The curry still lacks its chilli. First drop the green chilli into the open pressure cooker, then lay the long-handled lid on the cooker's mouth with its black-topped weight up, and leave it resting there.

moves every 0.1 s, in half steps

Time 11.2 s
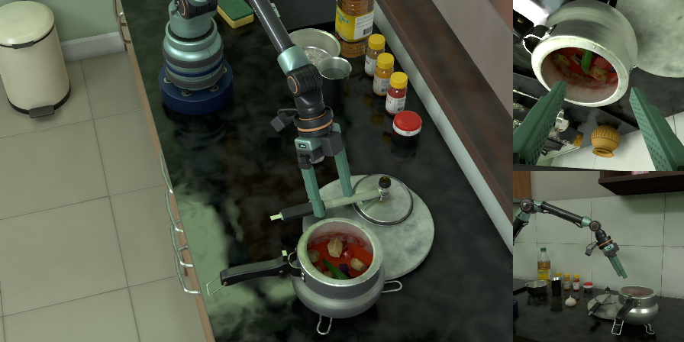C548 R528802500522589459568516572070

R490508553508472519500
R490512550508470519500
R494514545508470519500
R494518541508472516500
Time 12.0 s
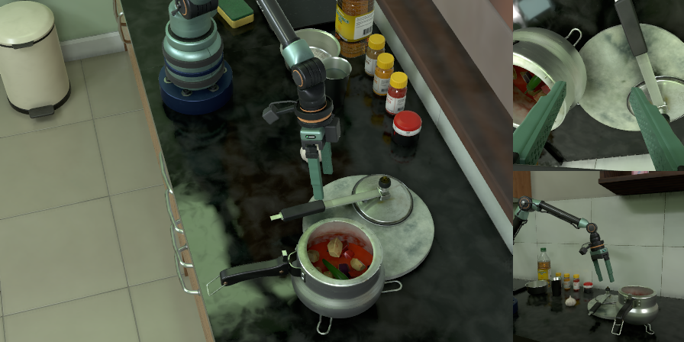C548 R525811518512597479524517595070

R494532528509470514500
R495534526510470513500
R496536525510468513500
R495536524512468511500
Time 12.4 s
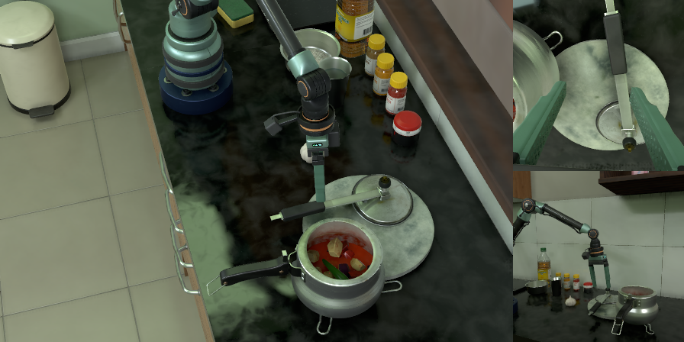C548 R524818524507599489499511599070

R493536522512470511500
R494534521510472510500
R496532519510474507500
R496524515508480506500
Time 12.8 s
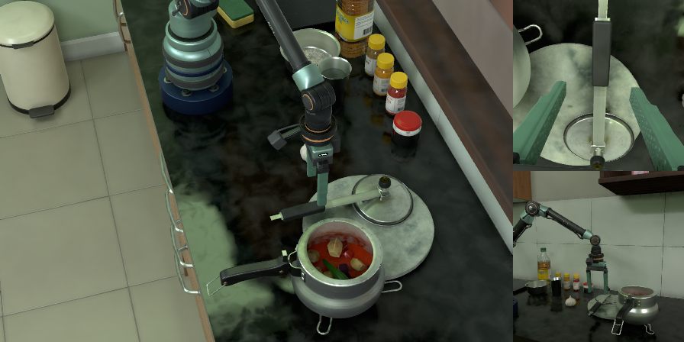C548 R523826528501600498478502598070

R498514509505488504500
R501506506503494502500
hold
R500500500
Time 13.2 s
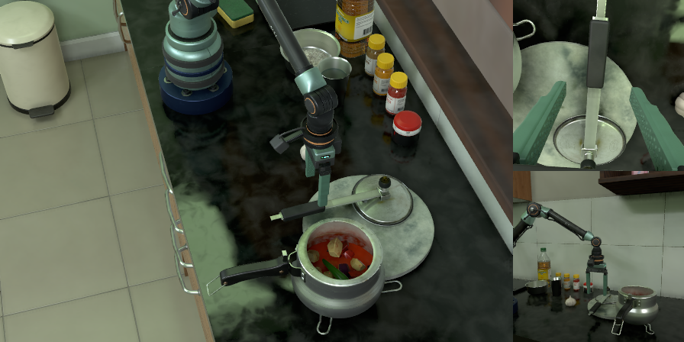C548 R523827529500600500474500597070

hold
R500502500500500500474
R501510498
R501524498
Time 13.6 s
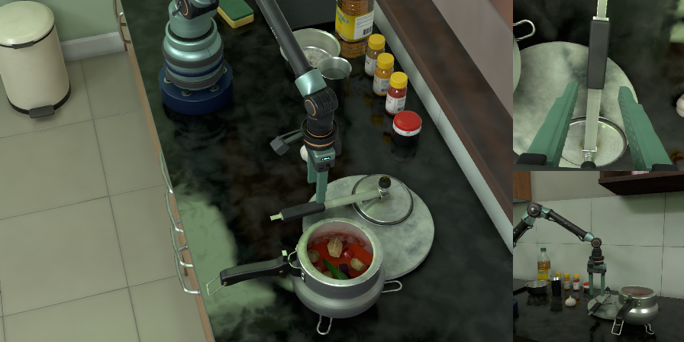C548 R523828529500600500474500597044

R504542498
R505556496
R505554496
R503546500498498499500
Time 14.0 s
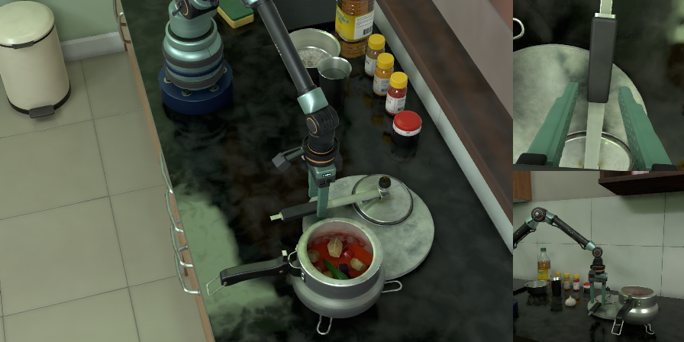C548 R523838529500600501474499597044

R501536498
R500526500
R500514500
hold
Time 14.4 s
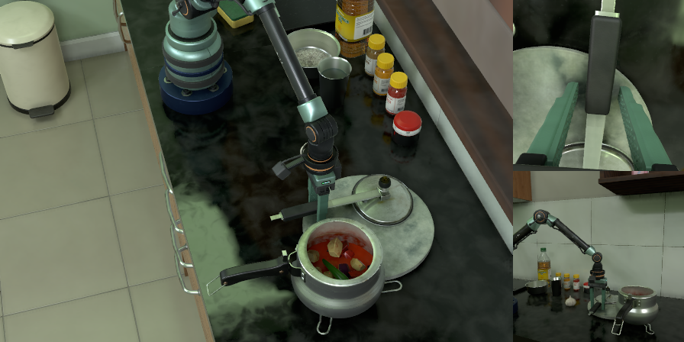C548 R524844529500600500473500596044

hold
R500500500500500500460
R500500500500500500460
R500500500500500500460
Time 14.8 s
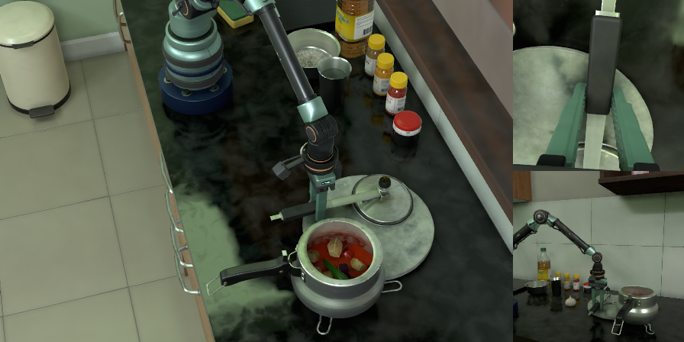C548 R524844528500600500473500596026

R500500500500500500474
hold
hold
hold
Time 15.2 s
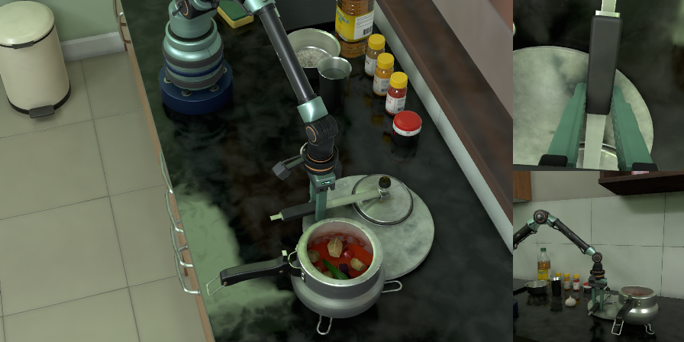C548 R524844528500600500473500596024

hold
R498484499
R498464499
R499434494
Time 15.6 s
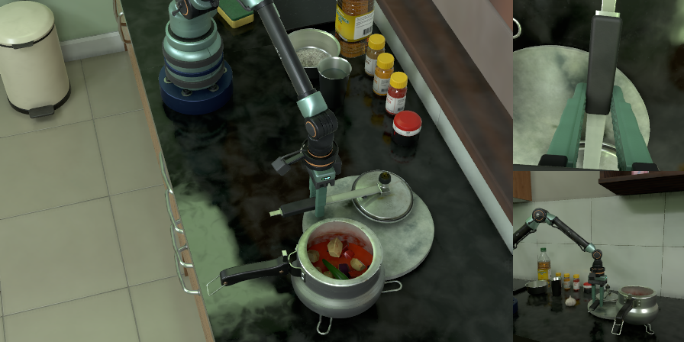C548 R523839528500600500473500596024

R498408493
R496394495
R495390494500502500500
R490392487500506500500
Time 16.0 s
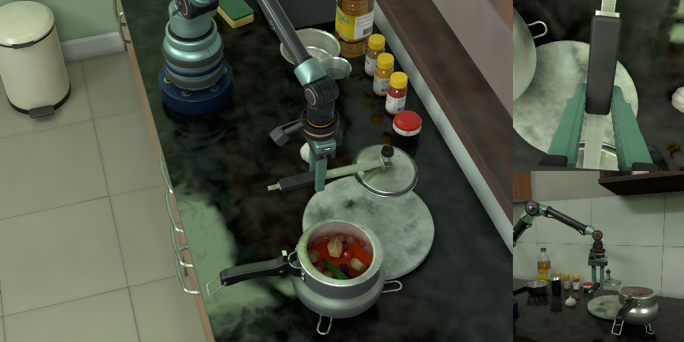C548 R523819527500600500473500596024

R482398477500510500500
R467422458500520500500
R453446440500532500500
R448474433500536500500
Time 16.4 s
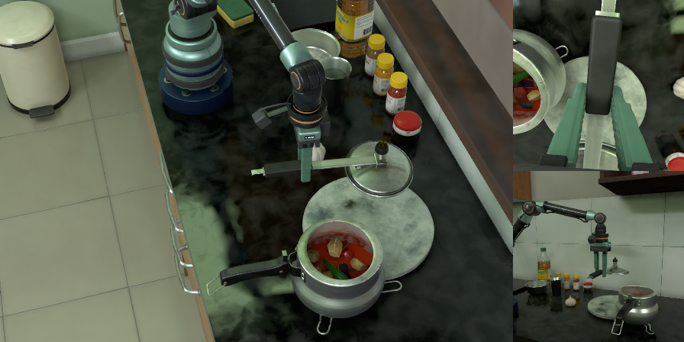C548 R514801517500600501492499600024

R446492432498536499500
R446500432498536499500
R448502433498536499500
R449508434498532499500
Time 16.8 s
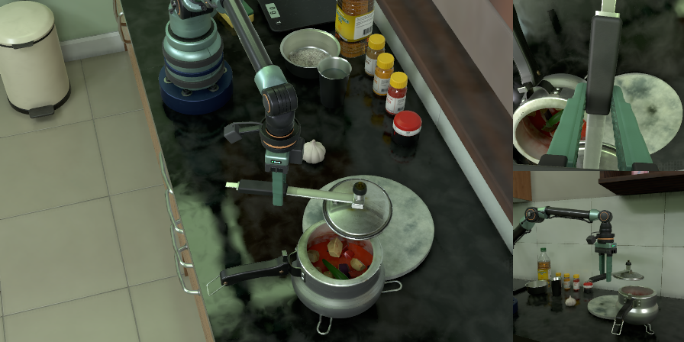C548 R502802502500600501520499598024

R453516440498526499500
R466520455498514499500
R480518473498504499500
R492508487
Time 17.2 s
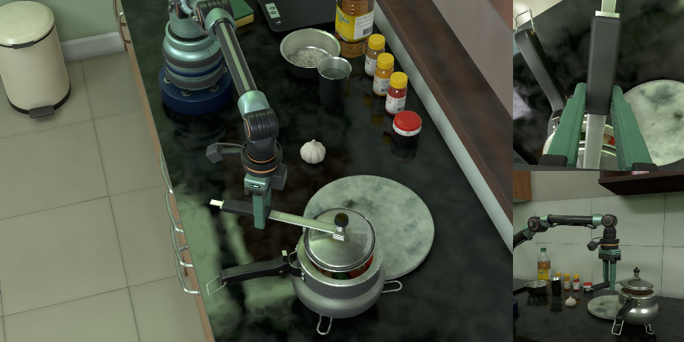C548 R495806494500600501529499596024

hold
R501498498
R501498498498500499500
R501500498
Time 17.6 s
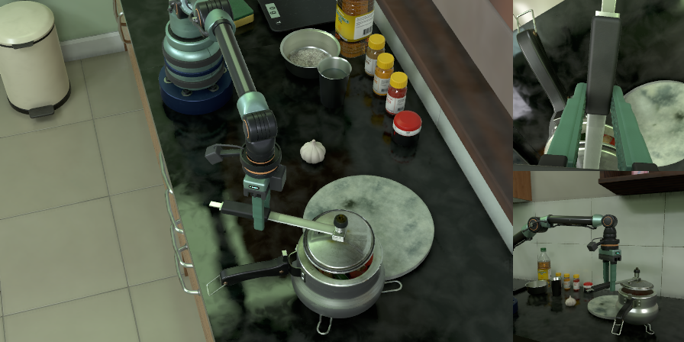C548 R495806494500600500528500596024

R501506498
R500512500
R500516500
R501516498
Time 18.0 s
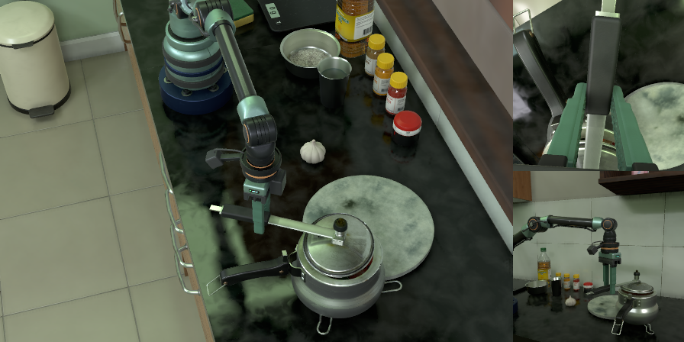C548 R495809494500600500529500596024

R501514498
R500510500
R500504500
hold
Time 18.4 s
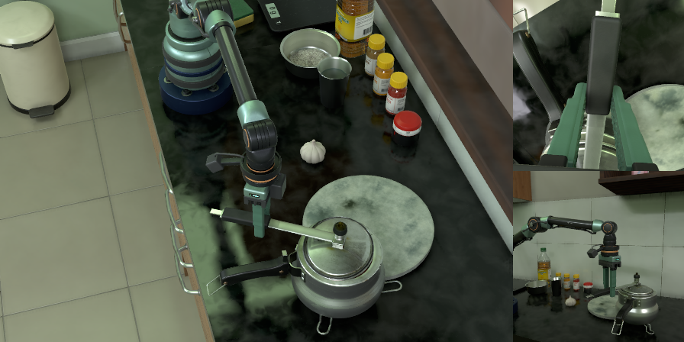C548 R495812494500600500529500596024

R501498498
hold
R500500500500500500536
hold
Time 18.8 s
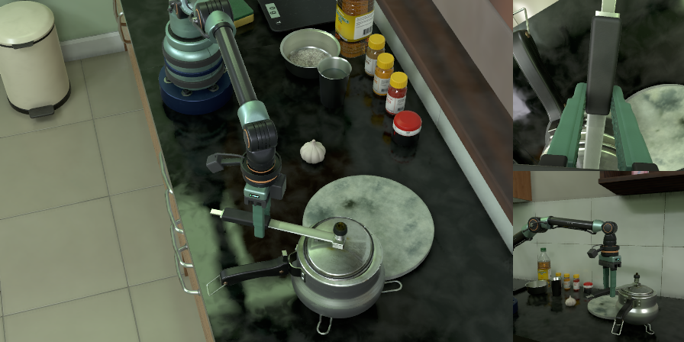C548 R496812494500600501529500596024

hold
hold
hold
hold
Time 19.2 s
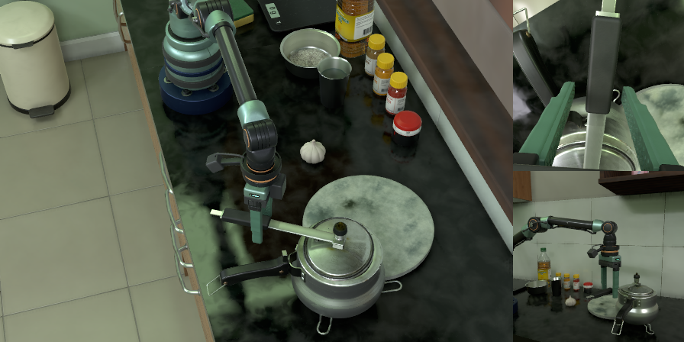C548 R496812494500600500528500596060

hold
hold
R500498500500500500520
R500486500
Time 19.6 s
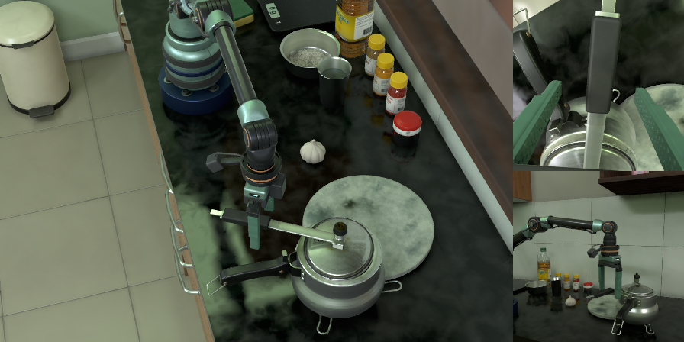C548 R495811494500600500529500596080

R499468502
R497442510
R493422522
R488422543
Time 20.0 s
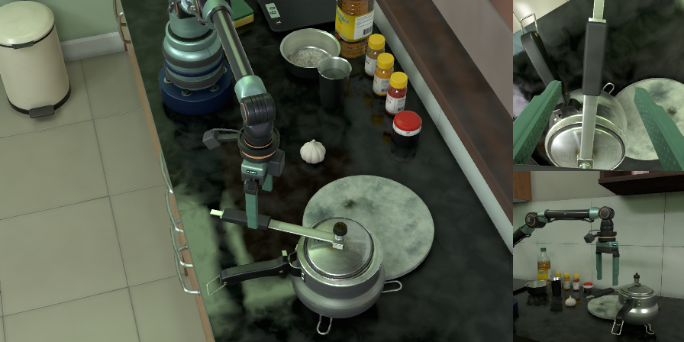C548 R494797497500600500529500596080

R483432560
R486452552
R492472531
R496486515
